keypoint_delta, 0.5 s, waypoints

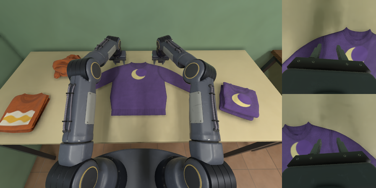R 128 604 710, 0 93 37, 100 0 0, 51. L -153 604 708, 0 93 37, 100 0 0, 51. Base. Head 0 54. Camera 680, 0 81 58, 100 0 0

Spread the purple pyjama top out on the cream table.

R499529520501500500501500500 L500530520499501500499501500 B500500500
